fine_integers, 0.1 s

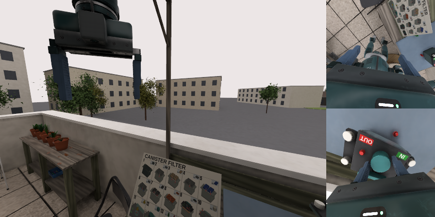R 182 -750 216, 0 0 -100, 15 99 0, 62. L 352 20 607, 0 0 -100, 0 -100 0, 110. Base. Camera 118 -27 607, 95 -29 -14, -29 -96 0
18221,-75015,21559,-2340,-31307,-12,6173,35182,2014,60671,31409,0,24,11000,0,0,0

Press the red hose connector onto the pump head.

17814,-73858,25077,-2646,-31701,-5,6173,35178,2040,60673,31407,0,25,11000,-12,-13,2
